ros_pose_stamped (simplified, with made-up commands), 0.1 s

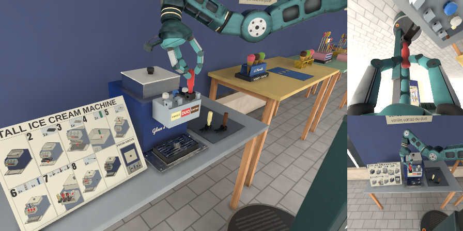R 197 480 1119, -21 -41 -89, 52 -81 26, 17, tips 0 -15 152, 15 9 152, -16 9 151. Base. Camera -392 762 1312, 82 -33 -47, -34 -94 5
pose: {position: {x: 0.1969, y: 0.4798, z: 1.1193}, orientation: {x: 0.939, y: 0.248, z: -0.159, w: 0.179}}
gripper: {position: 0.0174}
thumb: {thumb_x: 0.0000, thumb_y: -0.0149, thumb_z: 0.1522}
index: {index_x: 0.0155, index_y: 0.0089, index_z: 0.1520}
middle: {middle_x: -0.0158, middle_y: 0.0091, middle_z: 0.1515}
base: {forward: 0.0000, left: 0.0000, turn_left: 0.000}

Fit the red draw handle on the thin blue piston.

pose: {position: {x: 0.1960, y: 0.4810, z: 1.1192}, orientation: {x: 0.938, y: 0.252, z: -0.158, w: 0.180}}
gripper: {position: 0.0025}
thumb: {thumb_x: 0.0010, thumb_y: 0.0001, thumb_z: 0.1452}
index: {index_x: -0.0025, index_y: -0.0060, index_z: 0.1392}
middle: {middle_x: -0.0008, middle_y: 0.0021, middle_z: 0.1445}
base: {forward: -0.0023, left: 0.0001, turn_left: -0.056}
